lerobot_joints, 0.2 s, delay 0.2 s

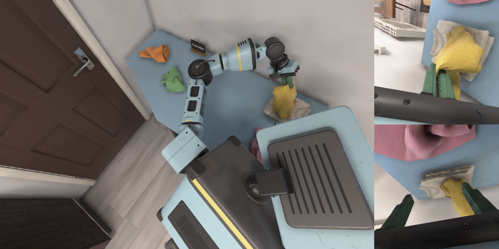R joints 135 10 -89 116 67 -90 93, 468 52 956, 57 14 -81, -24 97 0, 90. L joints 132 46 -84 82 120 -71 50, 617 183 1015, 16 -63 -76, -18 74 -65, 5. Torso joints 323. Base. Camera 2 72 1746, 17 36 -92, 76 -64 -10
{"right_j1.pos": 135.4, "right_j2.pos": 10.0, "right_j3.pos": -88.5, "right_j4.pos": 115.5, "right_j5.pos": 66.8, "right_j6.pos": -89.5, "right_j7.pos": 92.6, "right_grip.pos": 82, "left_j1.pos": 132.1, "left_j2.pos": 45.9, "left_j3.pos": -84.1, "left_j4.pos": 82.2, "left_j5.pos": 120.0, "left_j6.pos": -71.4, "left_j7.pos": 49.9, "left_grip.pos": 4, "t1.pos": 322.6, "forward.pos": 0.0, "left.pos": 0.0, "turn_left.pos": 0.0}

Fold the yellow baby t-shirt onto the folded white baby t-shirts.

{"right_j1.pos": 135.3, "right_j2.pos": 10.0, "right_j3.pos": -88.5, "right_j4.pos": 115.6, "right_j5.pos": 66.8, "right_j6.pos": -89.5, "right_j7.pos": 92.6, "right_grip.pos": 82, "left_j1.pos": 137.4, "left_j2.pos": 38.2, "left_j3.pos": -85.7, "left_j4.pos": 76.6, "left_j5.pos": 117.1, "left_j6.pos": -78.3, "left_j7.pos": 54.5, "left_grip.pos": 5, "t1.pos": 322.6, "forward.pos": 0.2, "left.pos": 0.1, "turn_left.pos": 0.0}
